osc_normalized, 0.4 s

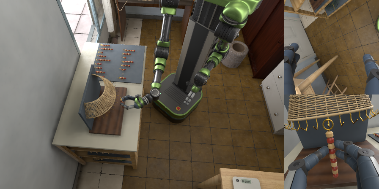R 722 -46 142, 64 -76 -10, -77 -64 -5, 11, tips 0 -14 145, 12 13 146, -12 14 147. L 300 253 22, 52 7 -85, -84 -11 -53, 126, tips 0 75 145, 12 -74 147, -12 -74 146. Base. Camera 1078 499 1340, -36 -36 -86, -71 71 0

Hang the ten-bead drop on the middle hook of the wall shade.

[0.060, -0.067, -0.065, -0.002, 0.002, 0.012, 1.00, 0.000, 0.000, 0.000, 0.000, 0.000, 0.000, 0.000, 0.000, 0.000, 0.000, 0.000, 0.000, 0.000, 0.000, 0.000, -1.00, 0.000, 0.000, 0.000, 0.000, 0.000, 0.000, 0.000, 0.000, 0.000, 0.000, 0.000, 0.000]
